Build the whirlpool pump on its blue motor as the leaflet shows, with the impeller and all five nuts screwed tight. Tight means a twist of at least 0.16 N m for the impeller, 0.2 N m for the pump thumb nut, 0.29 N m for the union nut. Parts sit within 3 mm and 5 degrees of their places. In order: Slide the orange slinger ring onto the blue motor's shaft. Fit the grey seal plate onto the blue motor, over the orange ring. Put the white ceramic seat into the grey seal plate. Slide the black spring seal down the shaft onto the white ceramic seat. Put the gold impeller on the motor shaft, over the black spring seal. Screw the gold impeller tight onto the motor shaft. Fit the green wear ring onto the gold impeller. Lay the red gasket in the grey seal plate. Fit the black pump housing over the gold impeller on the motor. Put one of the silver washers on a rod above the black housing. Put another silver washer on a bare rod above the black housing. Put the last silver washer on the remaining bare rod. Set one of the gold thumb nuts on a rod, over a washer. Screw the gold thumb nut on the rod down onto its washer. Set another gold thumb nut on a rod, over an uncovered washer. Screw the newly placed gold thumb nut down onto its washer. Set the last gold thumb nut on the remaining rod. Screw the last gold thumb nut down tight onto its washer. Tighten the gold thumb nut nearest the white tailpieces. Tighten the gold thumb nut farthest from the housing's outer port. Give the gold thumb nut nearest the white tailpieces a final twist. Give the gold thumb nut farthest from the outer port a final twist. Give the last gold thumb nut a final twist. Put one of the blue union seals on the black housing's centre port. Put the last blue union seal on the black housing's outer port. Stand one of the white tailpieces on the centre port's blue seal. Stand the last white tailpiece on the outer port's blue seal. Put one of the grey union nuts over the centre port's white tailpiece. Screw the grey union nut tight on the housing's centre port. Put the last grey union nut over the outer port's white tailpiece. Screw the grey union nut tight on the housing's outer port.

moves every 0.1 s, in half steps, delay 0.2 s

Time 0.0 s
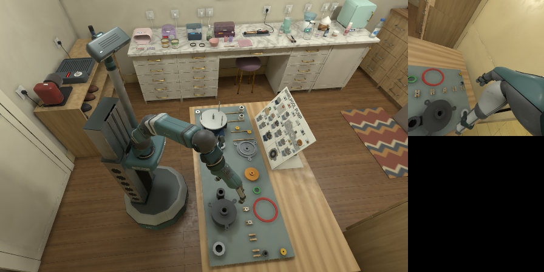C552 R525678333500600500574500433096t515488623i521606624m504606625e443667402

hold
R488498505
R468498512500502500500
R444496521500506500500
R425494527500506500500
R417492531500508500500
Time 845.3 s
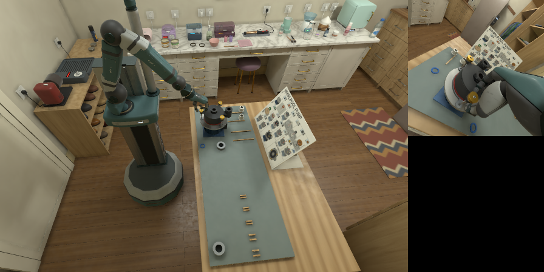C552 R497712473500600500600500497019t515523624i515570626m506543574e405597472

Rt500505500i500494500
hold
Rt500505500i500493500
Rt500505500i500498500
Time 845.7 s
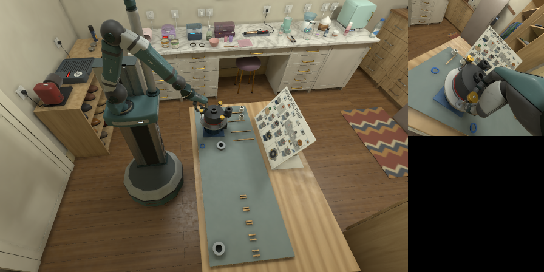C552 R497712473500600500600500497017t515524624i515569626m506543574e405597472

Rt500501500i500497499
Rt501506498i501491497m500500499
Rt501511497i502485496m500500497
Rt501515495i502482494
Ri502483495m500500497
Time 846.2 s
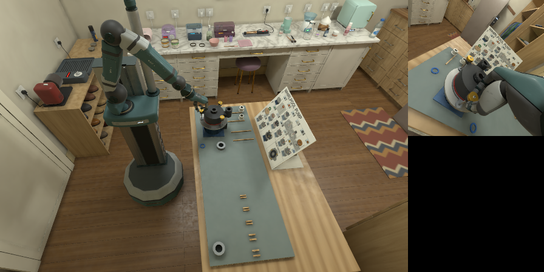C552 R497712473500600500600500497011t515529624i515565626m506543574e405597472

Rt501515496m500500497
Ri503483495m500500497
R500498500m500500497
hold
Rm500500497
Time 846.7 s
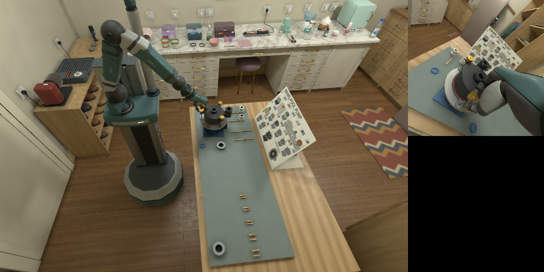C552 R497712473500600500600500497010t516529624i515564626m506544570e405597472

hold
Rm500500497
hold
Rm500501498
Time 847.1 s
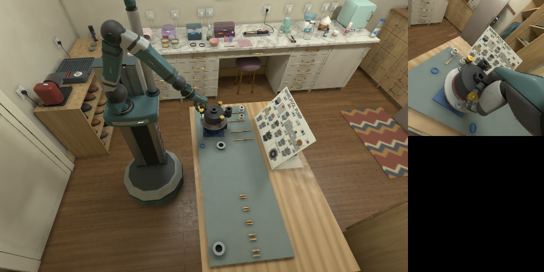C552 R497712473500600500600500497010t515529624i516564626m507544566e405597472

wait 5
Rt501508498i501492498m500500501
Rt500496500i500504500m500500502
Rt498495500i501505500m500500503
Rt493497500i507503500m500500503
Rt488502500i512498500m500500503
Rt486506500i514494500
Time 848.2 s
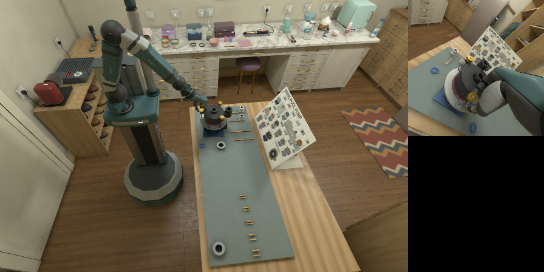C552 R497712473500600500600500497015t515526624i516567626m507545566e405597472

Rt490508500i509492500
Rt499510500i501490499m500500501
Rt508514499i494486497m500500501
Rt513516497i492484494
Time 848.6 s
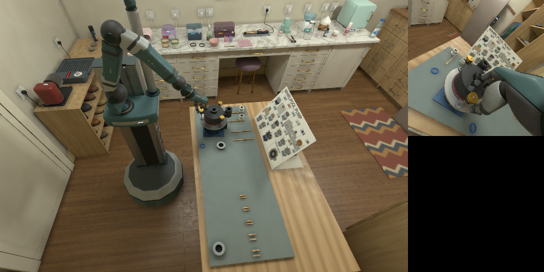C552 R497712473500600500600500497009t500530625i531563626m507545568e405597472

Rt514510499i493488496m500500501
Rt514510498
Rt514510498i493488495
Rt514512496m500500501
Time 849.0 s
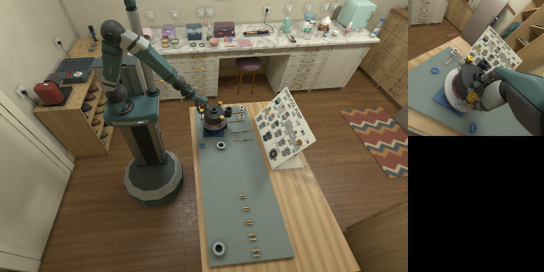C552 R497712473500600500600500497001t502535624i528557626m507545569e405597472

Rt514514495i494487493
Ri494486494
Rt513516495i494485494
Rt511517494
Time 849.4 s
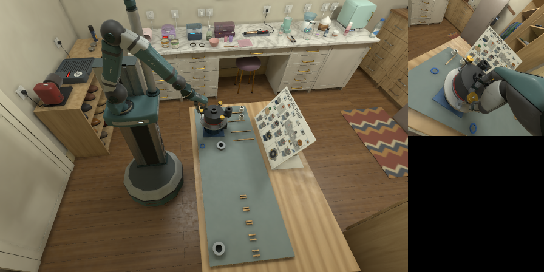C552 R497712473500600500600500497007t507531625i524560626m507545570e405597472

Ri498483494
Rt503499500i497501500
Rt502496500i499505500
hold
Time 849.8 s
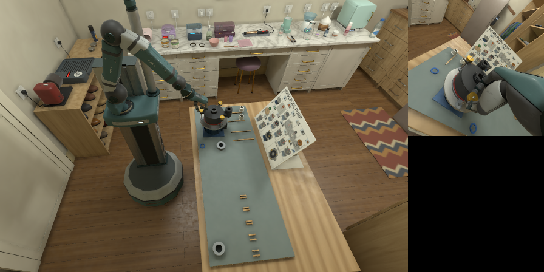C552 R497712473500600500600500497010t515529625i516563626m507545571e405597472

Rt496497499i504503499
R499500499t489501500i510499500
Rt484505500i514495500
Rt486507500i513493500
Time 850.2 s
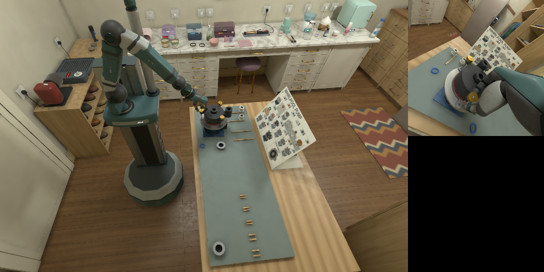C552 R497712473500600500600500497016t516525625i516568626m507545571e405597472

Rt494509499i505491499
Rt505513499i497488498
Rt512516498i492484495
Rt514510499
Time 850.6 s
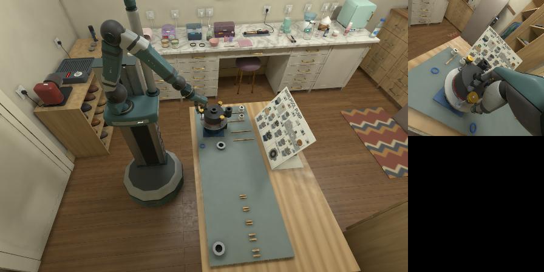C552 R497712473500600500600500497007t500531624i531561626m507545571e405597472

Ri493488496
Rt514510498i493488495
Rt513511497i492488495
Rt513513496i493487494
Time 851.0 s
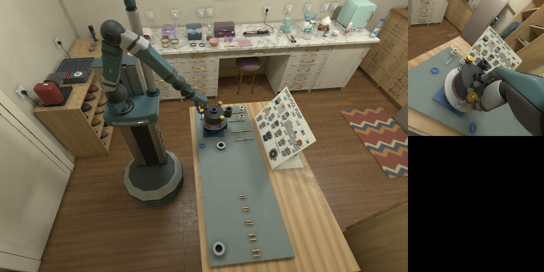C552 R497712473500600500600500497002t504534625i529558626m507545571e405597472

Rt513514495i493486494
Rt512516494
Rt511517494i496484494
Rt509518494
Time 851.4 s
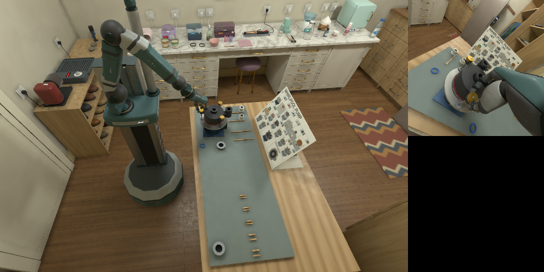C552 R497712473500600500600500497008t508531625i523562626m507545571e405597472

Rt503500500i497500500
Rt501497500i499503500
Rt501495500i500504500
Rt498496499i502503499
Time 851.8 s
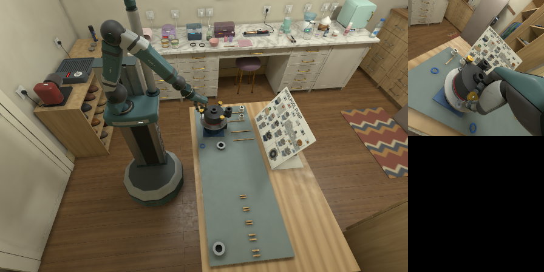C552 R497712473500600500600500497010t517529625i515564626m507545571e405597472

Rt492499499i508501499
Rt485503500i513497500
Rt484507500i514493500
Rt491508500i509492500
